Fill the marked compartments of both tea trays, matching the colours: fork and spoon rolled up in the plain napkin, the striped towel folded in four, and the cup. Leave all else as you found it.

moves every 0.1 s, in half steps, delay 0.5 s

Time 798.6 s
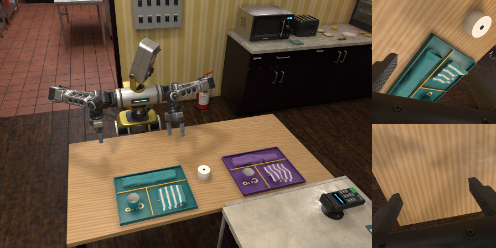C536 R390760568500600500528500404099e327715603 L496756571514588455564457437104e542712644

L501502511503498501500
hold
hold
hold
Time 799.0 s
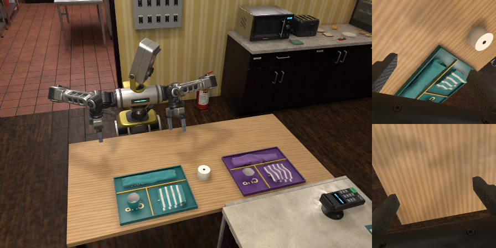C536 R389759569500600500528500404110e327715603 L497755582513590459568462437110e545713650

hold
hold
hold
hold
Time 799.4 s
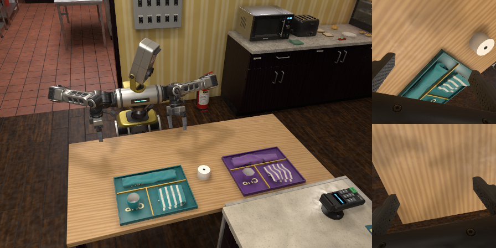C536 R389759569500600500528500404110e327715603 L497755583513591460568463437110e546713651

hold
hold
hold
hold
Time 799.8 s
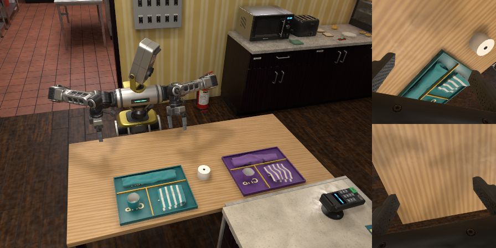C536 R389759569500600500528500404110e327715603 L497755583513591460568463437110e546713651

hold
hold
hold
hold
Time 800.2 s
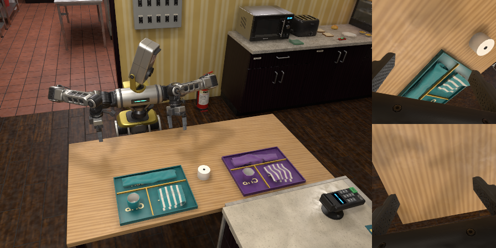C536 R389759569500600500528500404110e327715603 L497755583513591460568463437110e546713651

done
